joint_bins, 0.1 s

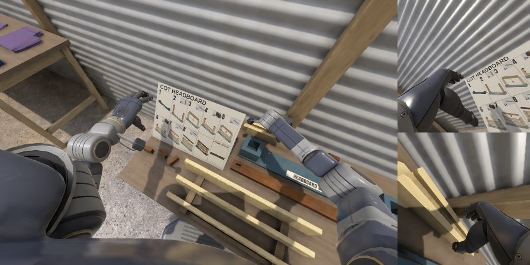R joints 22 54 -81 49 7 -69 51, 629 -275 773, -12 -49 -87, 97 -25 1, 72, tips 15 3 124, 21 90 125, 4 89 126, -12 91 122, -27 92 108. L joints -39 -30 62 134 38 -45 -9, 420 299 1003, 56 0 -83, -83 1 -56, 96, tips 15 12 123, 21 -106 124, 4 -106 125, -13 -107 122, -28 -104 102. Torso joints 600. Base. Camera 100 18 1449, 53 14 -83, 25 -97 0

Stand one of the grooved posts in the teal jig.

124 127 129 120 129 132 128 192 128 128 128 128 128 128 128 129 128 128 128 128 128 128 128 128 128 128 128 127 128 128 255 128 128 128 128 128 128 128 128 128 128 128 128 128 128 128 128 128 128 128
